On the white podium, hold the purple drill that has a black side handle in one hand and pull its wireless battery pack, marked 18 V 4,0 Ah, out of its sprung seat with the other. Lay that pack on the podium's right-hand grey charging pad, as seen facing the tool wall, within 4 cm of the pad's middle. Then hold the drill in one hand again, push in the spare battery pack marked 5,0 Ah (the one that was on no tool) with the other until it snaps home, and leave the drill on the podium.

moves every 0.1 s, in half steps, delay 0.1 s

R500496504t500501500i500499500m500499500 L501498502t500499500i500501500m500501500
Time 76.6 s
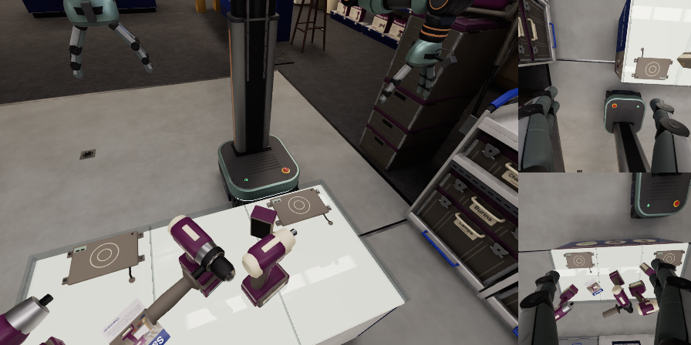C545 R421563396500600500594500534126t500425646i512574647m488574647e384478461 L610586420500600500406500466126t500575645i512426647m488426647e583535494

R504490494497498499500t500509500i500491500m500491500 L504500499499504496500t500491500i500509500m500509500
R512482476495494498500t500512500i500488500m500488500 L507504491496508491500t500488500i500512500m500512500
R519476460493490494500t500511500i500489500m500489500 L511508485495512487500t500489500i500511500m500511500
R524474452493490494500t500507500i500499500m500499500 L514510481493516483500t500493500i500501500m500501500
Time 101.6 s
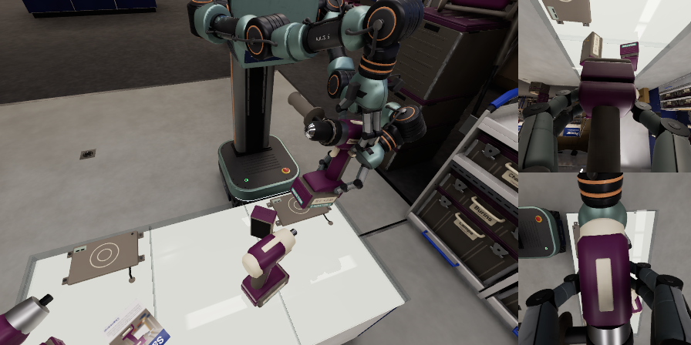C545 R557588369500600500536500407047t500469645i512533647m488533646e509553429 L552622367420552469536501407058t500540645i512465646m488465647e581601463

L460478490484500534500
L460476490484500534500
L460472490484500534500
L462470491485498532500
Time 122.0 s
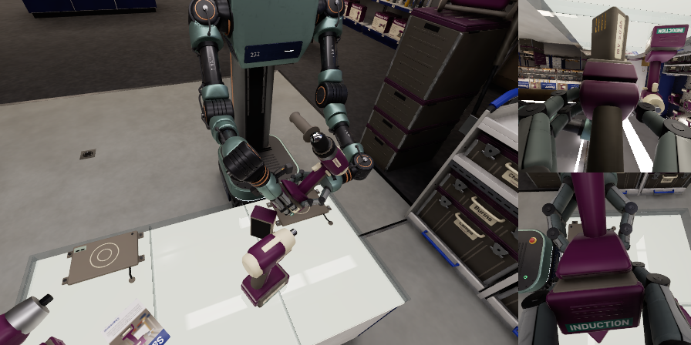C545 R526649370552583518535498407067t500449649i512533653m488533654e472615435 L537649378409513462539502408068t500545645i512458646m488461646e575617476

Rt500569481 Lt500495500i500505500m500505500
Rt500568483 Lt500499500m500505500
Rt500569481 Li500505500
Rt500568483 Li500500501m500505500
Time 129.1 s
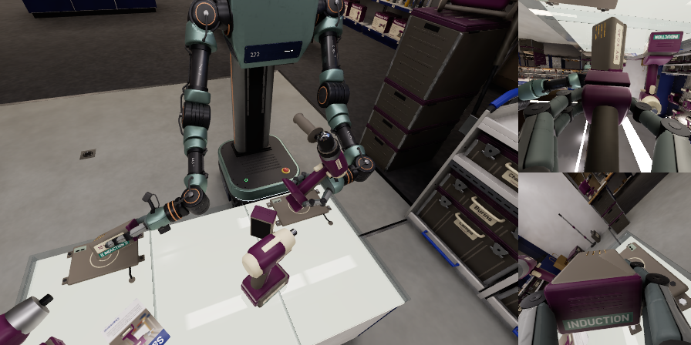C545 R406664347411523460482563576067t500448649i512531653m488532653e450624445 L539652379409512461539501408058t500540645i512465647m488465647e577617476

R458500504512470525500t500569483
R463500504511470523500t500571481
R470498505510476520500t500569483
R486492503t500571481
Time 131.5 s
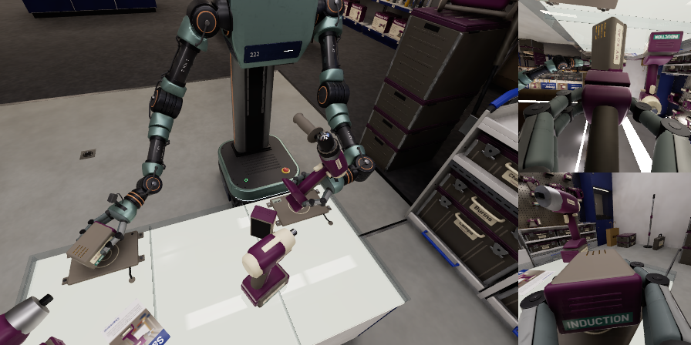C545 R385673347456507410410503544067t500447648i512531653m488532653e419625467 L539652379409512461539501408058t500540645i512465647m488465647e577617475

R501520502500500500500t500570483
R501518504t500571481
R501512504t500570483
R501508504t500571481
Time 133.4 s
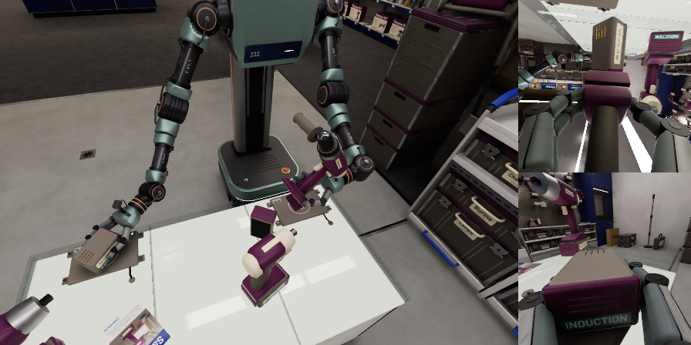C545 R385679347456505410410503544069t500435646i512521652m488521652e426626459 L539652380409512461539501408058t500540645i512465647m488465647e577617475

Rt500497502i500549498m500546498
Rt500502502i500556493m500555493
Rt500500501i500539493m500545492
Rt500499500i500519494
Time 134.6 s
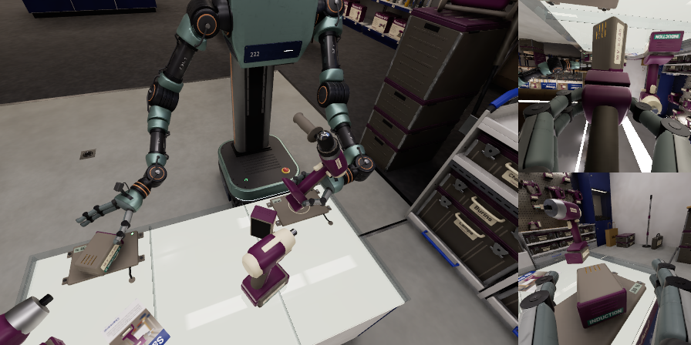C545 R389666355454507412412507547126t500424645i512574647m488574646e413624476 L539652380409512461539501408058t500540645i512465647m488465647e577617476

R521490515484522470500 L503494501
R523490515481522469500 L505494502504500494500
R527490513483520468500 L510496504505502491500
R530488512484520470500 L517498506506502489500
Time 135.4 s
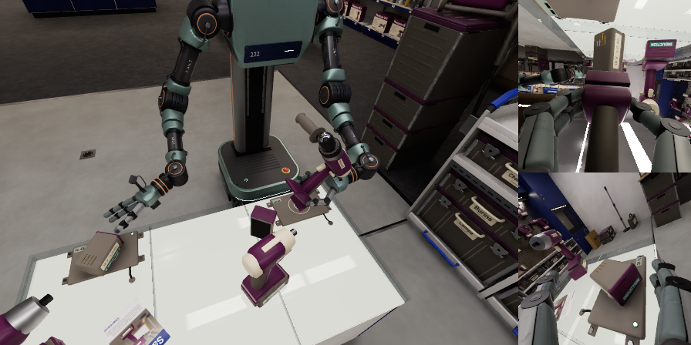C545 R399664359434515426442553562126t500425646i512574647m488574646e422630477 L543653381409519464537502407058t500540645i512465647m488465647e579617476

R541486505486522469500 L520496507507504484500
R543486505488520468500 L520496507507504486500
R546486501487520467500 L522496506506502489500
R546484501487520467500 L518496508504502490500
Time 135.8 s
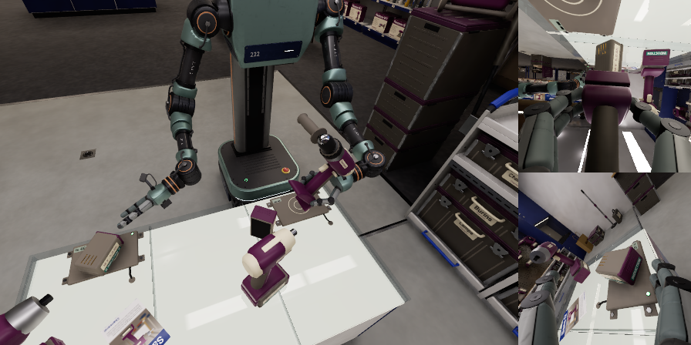C545 R409662360428525435469571563126t500425646i512574647m488574646e431633473 L548654382410528467535503406058t500540645i512465647m488465647e581616476

R548484502488522468500 L513496506503502492500
R548482502489522468500 L506494504502502495500
R550484502489522468500
R552482501489522466500
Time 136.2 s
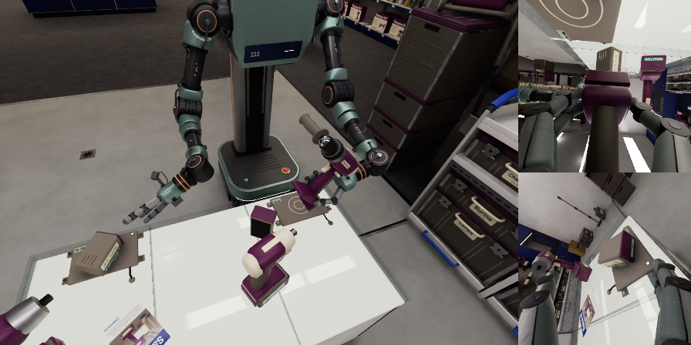C545 R419660360426538444496580559126t500425646i512574647m488574646e440634469 L550655383410531469534503406058t500540645i512465647m488465647e582616475

R552482501489522468500t500502500i500499500m500499500
R556480499489522468500t500506502i500495502m500495502
R558480499489522468500t500505500i500495500m500495500
R556480499489522468500m500495500
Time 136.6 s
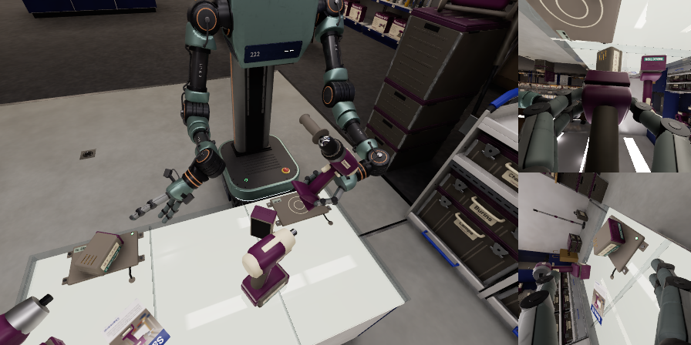C545 R428657360428549451521582553126t500427646i512573647m488573647e446634464 L550655383410531469534503406058t500540645i512465647m488465647e582616475

R556480501492522469500t500502499i500498499
R561478502491522467500t500502499i500497499m500497499
R561476502491522467500t500503500i500496500m500496500
R563476501491524467500t500503500i500496500m500496500
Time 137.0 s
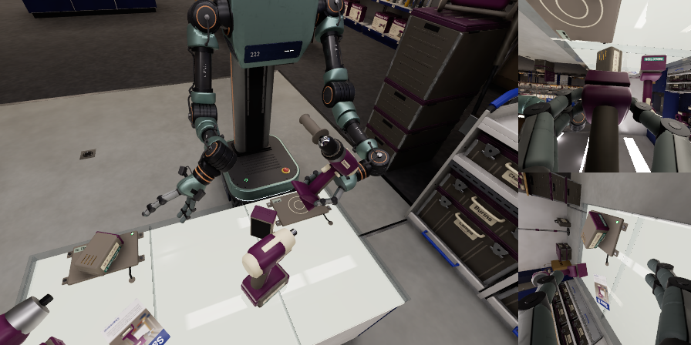C545 R440654360433562459546578543119t500431646i512568647m488567647e454633459 L550655383410531469534503406058t500540645i512465647m488465647e582616476

R563478501494524468500t500503500i500496500m500497500
R567478501494524468500t500503500
R568478503494524468500t500501500i500499500
R569478505496526467500t500506501i500495501m500494501
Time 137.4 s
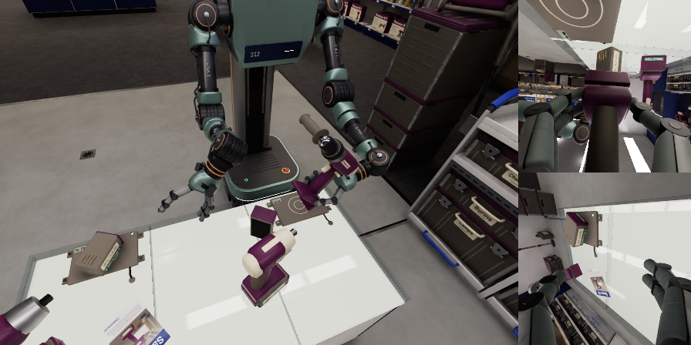C545 R454651360443575466569566529110t500435646i512563647m488563647e462630452 L550655383410531469534503406058t500540645i512465647m488465647e582616476

R569480507496526467500t500500499i500501500m500499500
R569482507496524469500t500505501i500496501m500496501
R574484507496526469500t500498499i500501499m500502499
R576486507496526469500i500501499
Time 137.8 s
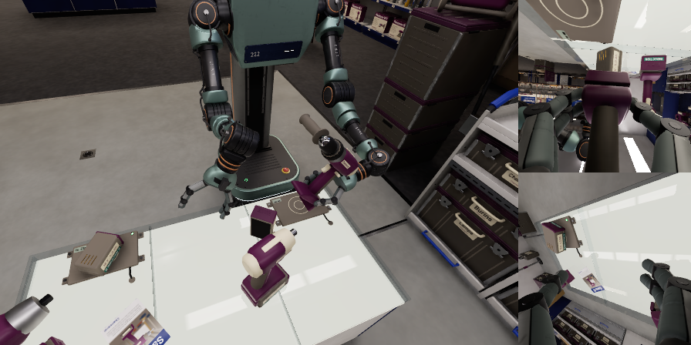C545 R469647361456585473586549513105t500438646i512561647m488560647e470626448 L550655383410531469534503406058t500540645i512465647m488465647e582616476

R577490510496526469500
R578496512498526468500
R578500512499528470500m500501500
R579506514500528472500
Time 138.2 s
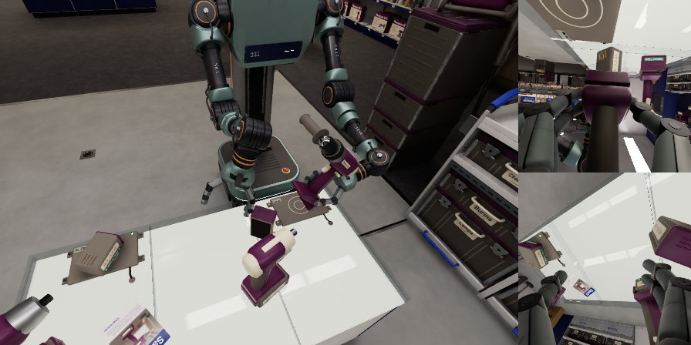C545 R487646363472594479596527493108t500437645i512562647m488562646e479621445 L550655383410531469534503406058t500540645i512465647m488465647e582616476

R579510514500528472500
R571512515500524474500
R563512514501522476500
R555510513503518480500
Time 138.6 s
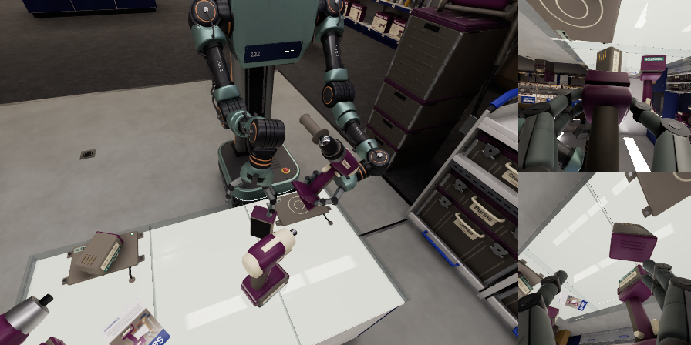C545 R501649365485597483597511476108t500437645i512562647m488562646e483620445 L550655383410531469534503406058t500540645i512465647m488465647e582616476

R543508511502516484500
R524502508501508491500
R508498503499502496500
hold
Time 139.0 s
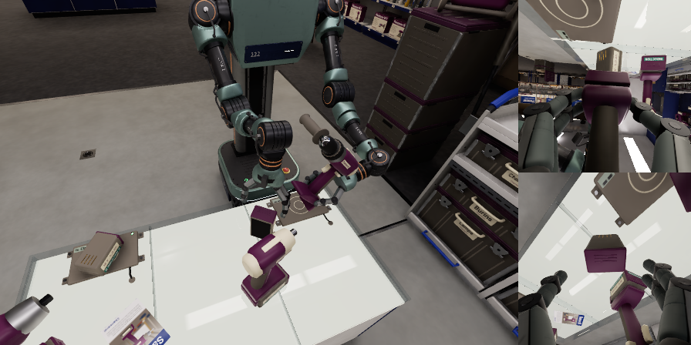C545 R511651367494599486594501466108t500437645i512562647m488562646e486619446 L550655383410531469534503406058t500540645i512465647m488465647e582616476

hold
R499498503
hold
R499500503
L501494502
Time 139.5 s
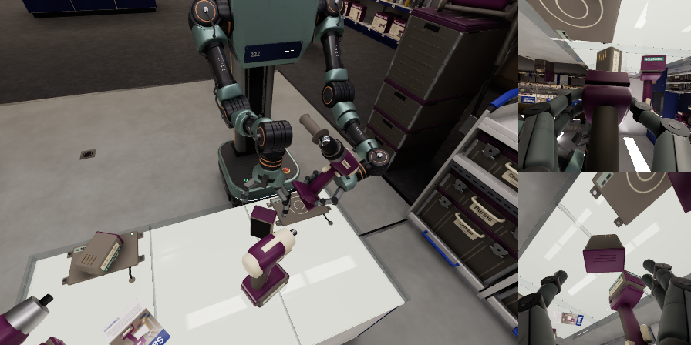C545 R511651367494599485594500466108t500437645i512562647m488562646e486620446 L550655383410531469534503406058t500540645i512465647m488465647e582616476

hold
hold
hold
R496510501
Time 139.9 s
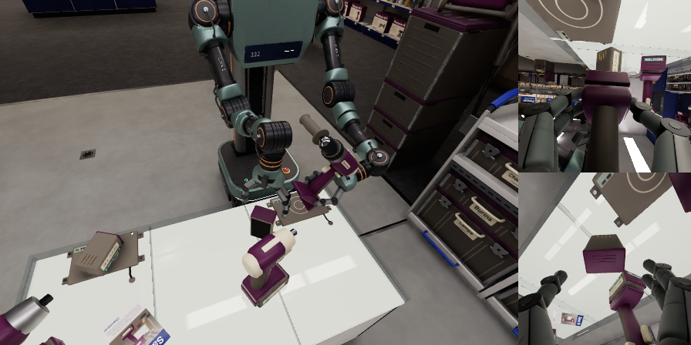C545 R511651367494599485594500466108t500437645i512562647m488562646e486620446 L550655383410531469534503406058t500540645i512465647m488465647e582616475

R496526500
R496544500
R498552501
R499556503
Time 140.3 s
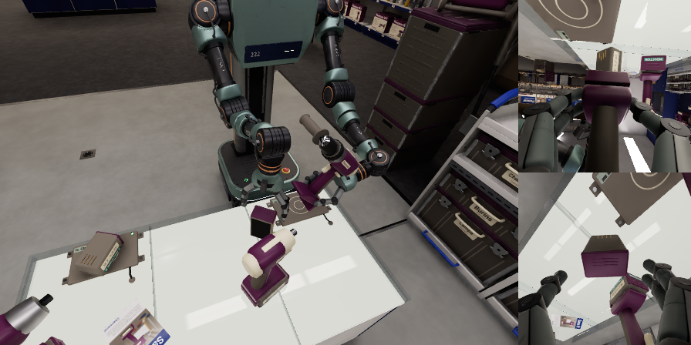C545 R510657367494599485594500466108t500437645i512562647m488562646e485621447 L550655383410531469534503406058t500540645i512465647m488465647e582616475

R499556503
R499556503499500498500
R499554503t500505500i500496500m500495500
R499544503t500506500i500495500m500494500
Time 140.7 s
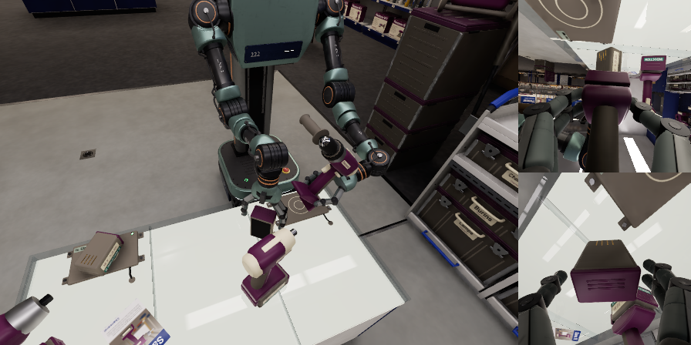C545 R510669367495599485594500466108t500437645i512562647m488562646e483623449 L550655383410531469534503406058t500540645i512465647m488465647e582616475

R499528503t500505500i500495500
R499512503i500496500m500496500
Rt500501500
Rt500502500i500499500
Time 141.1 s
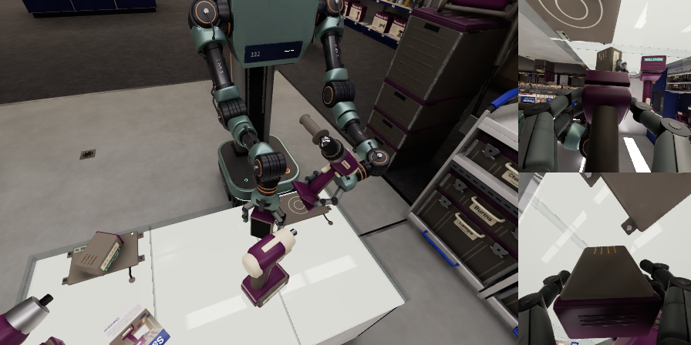C545 R510676367495599485594500466098t500442645i512557646m488557646e482623449 L550655383410531469534503406058t500540645i512465647m488465647e582616475

Rt500503501i500495501m500495501
Rt500506501i500493501m500493501
Rt500506501i500492501m500492501
Rt500503500i500495500m500495500
Rt500502500i500496500m500497500
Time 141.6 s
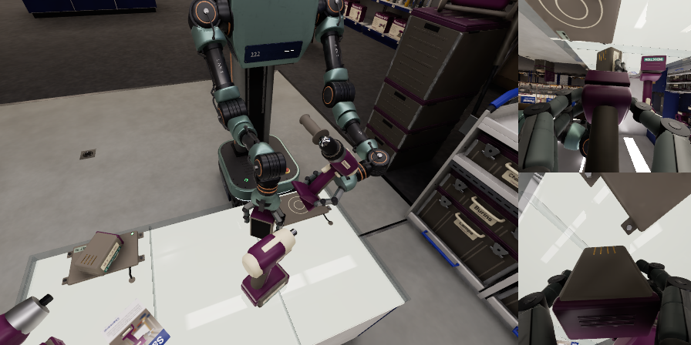C545 R510676367495599485594500466086t500447646i512551647m488550647e482623449 L550655383410531469534503406058t500540645i512465647m488465647e582616475

Rt500503500i500497500m500497500
Rt500504500i500496500m500496500
Rt500504500i500496500m500496500
Rt500504499i500495499m500496499
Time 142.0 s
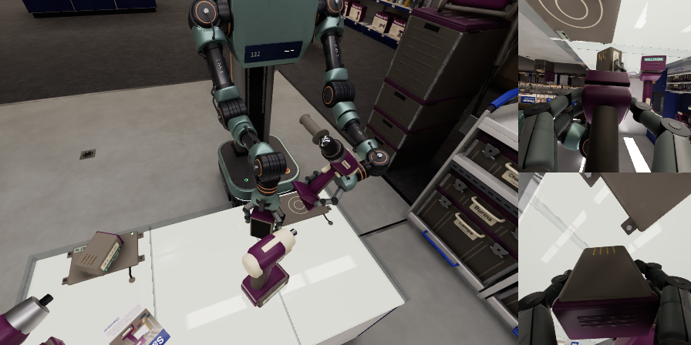C545 R510676367495599485594500466078t500451646i512546647m488546647e482623449 L550655383410531469534503406058t500540645i512465647m488465647e582616475

Rt500504499i500495499m500495499
Rt500505499i500494499m500494499
Rt500506500i500493500m500492500
Rt500509500i500492500m500491500
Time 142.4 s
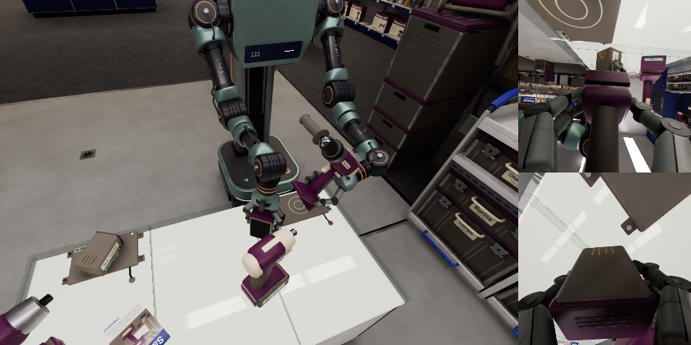C545 R510676367495599485594500466071t500455645i512543646m488543646e482623449 L550655383410531469534503406058t500540645i512465647m488465647e582616475

Rt500510500i500491500m500490500
Rt500511499i500491499m500490499
Rt500512499i500490499m500489499
Rt500513499m500488499
Rt500514499i500489499
hold
R503496501t500516498i500488499m500486498
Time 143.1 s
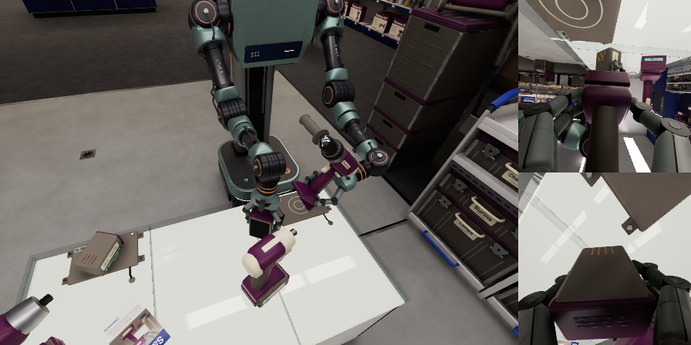C545 R510676367495599485594500466069t500455646i512541646m488542647e482623449 L550655383410531469534503406058t500540645i512465647m488465647e582616475

hold
Rt500518497i500486498m500485498
R500494500
Rt500520497i500485498m500484498
R501492502
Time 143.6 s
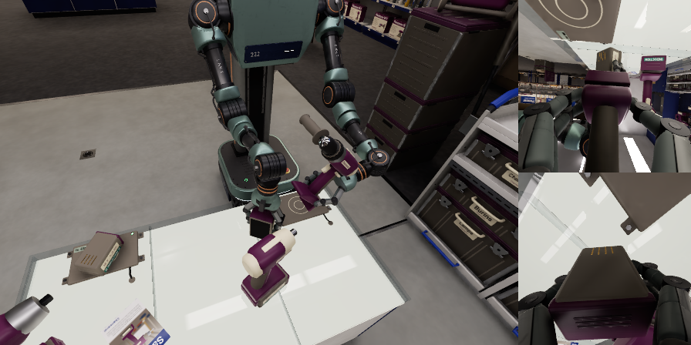C545 R510676367495599485594499466069t500456645i512541646m488542647e482623449 L550655382410531469534503406058t500540645i512465647m488465647e582616475

R499476503t500521497i500484498m500482498
R499456503
R500444500502504499500t500523496i500482497m500481497
R501442504503508497500
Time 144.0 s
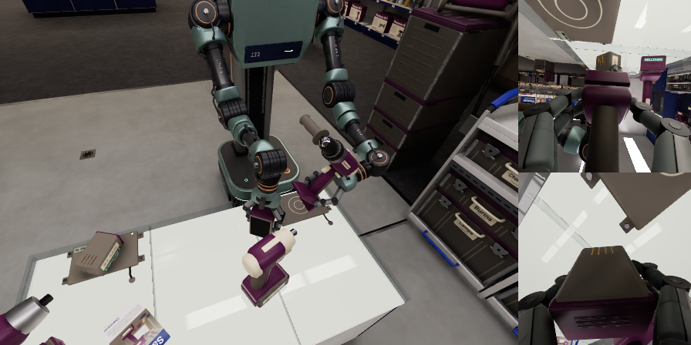C545 R510670367495599486594500465069t500456645i512541646m488541647e483623448 L550655382410531469534503406058t500540645i512465647m488465647e582616475

R501452504509516490500t500525496i500481497m500480497
R504462505513522484500
R506468504516526481500t500527495i500479497m500478496
R511466506518528480500
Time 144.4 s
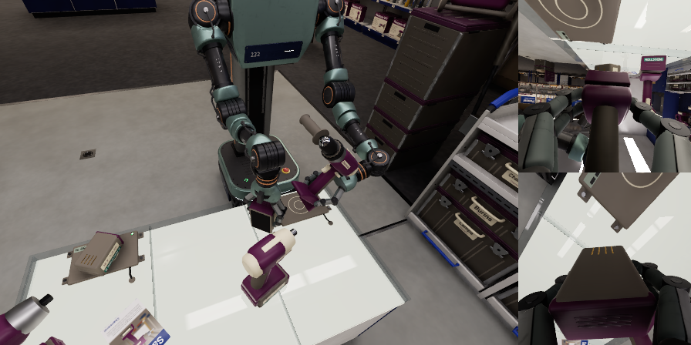C545 R511663367503600494588494452068t500456645i512541646m488541647e481620444 L550655382410531469534503406058t500540645i512465647m488465647e582616475

R512464508520530479500
R514464509520530479500
R512464508518530480500
R514464507518530480500
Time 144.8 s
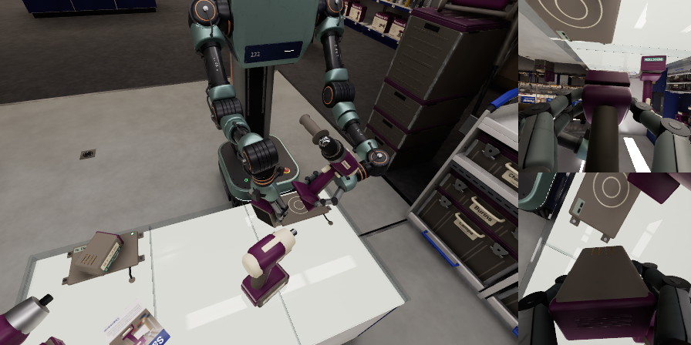C545 R514658368516599505576491436068t500456645i512541646m488541647e478618440 L550655382410531469534503406058t500540645i512465647m488465647e582616475

R514464507520530479500
R514464509520530479500
R512466508520528479500
R512468508520528479500
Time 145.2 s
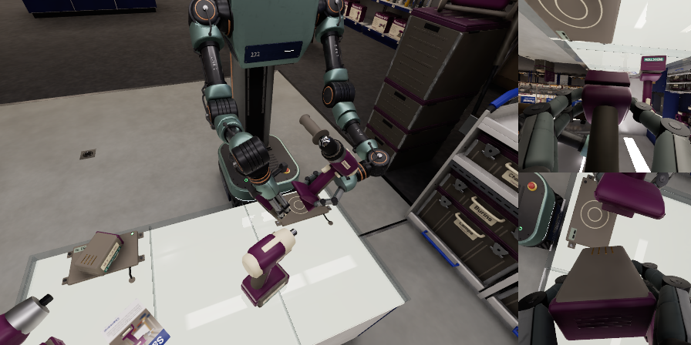C545 R518652370532594513559492420068t500456645i512541646m488541647e475615436 L550655382410531469534503406058t500540645i512465647m488465647e582616476

R510470504521528481500
R511472506521528481500
R509478505517524483500
R510486509514518486500
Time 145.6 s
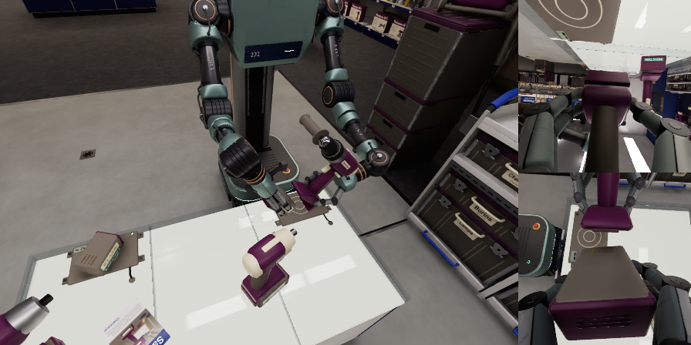C545 R521647371549585519539498408068t500456645i512541646m488541647e469615434 L550655382410531469534503406058t500540645i512465647m488465647e582616476

R520496512508510493500
R530506516
R534510516
R529508514
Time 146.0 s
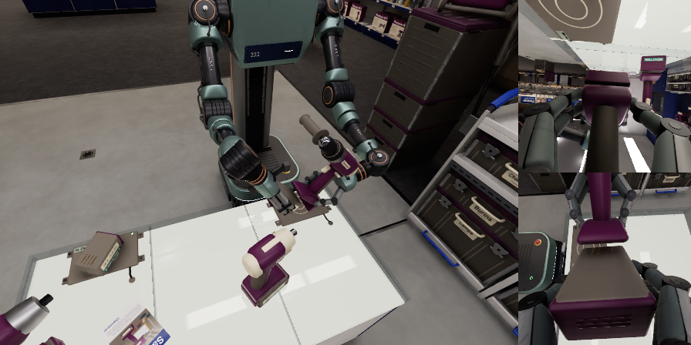C545 R525649373552583520535501406068t500456645i512541646m488541647e470616435 L550655382410531469534503406058t500540645i512465647m488465647e582616476

R517500510
hold
hold
hold
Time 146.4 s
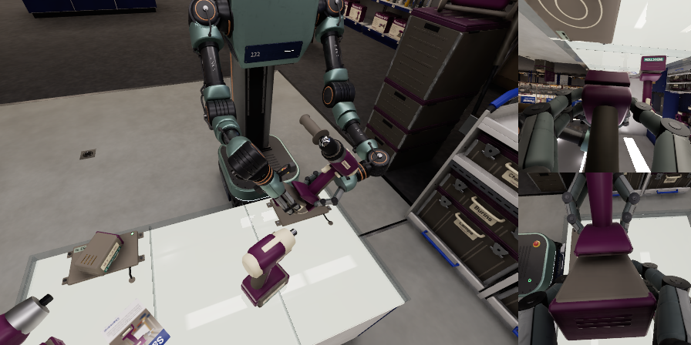C545 R528650374552583520535501406068t500456645i512541646m488541647e473617437 L550655382410531469534503406058t500540645i512465647m488465647e582616475

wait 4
R504492505499500503500
R516496507498500505500
R538522515
R554552524499500503500
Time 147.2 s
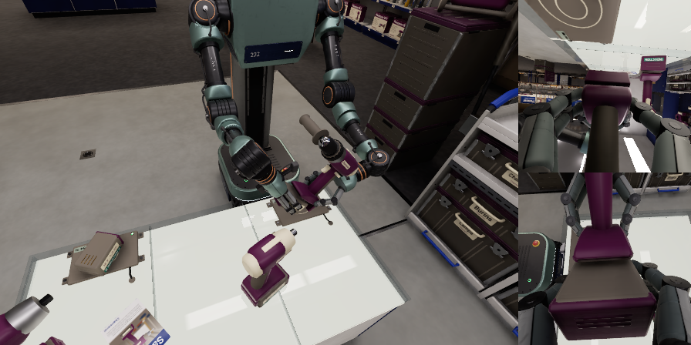C545 R530651374551584520535500406068t500456645i512541646m488541647e475616437 L550655382410531469534503406058t500540645i512465647m488465647e582616475

R553556526 L501492502
R538534519
R519510514 L488478498
R500490506
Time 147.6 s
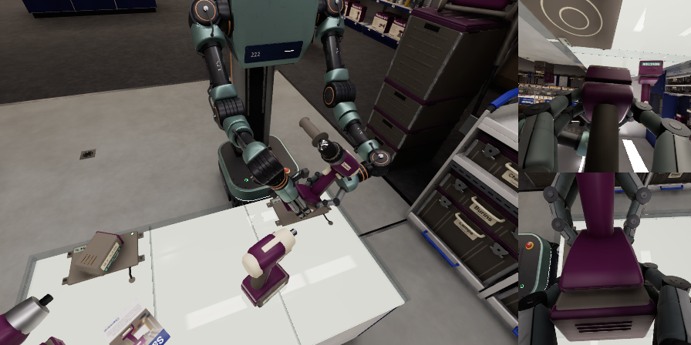C545 R539660377550584519535500406068t500456645i512541646m488541647e480617440 L552657383411533469534504406058t500540645i512465646m488465647e583616476

R487476501
R485472500
R483474500
R481472497
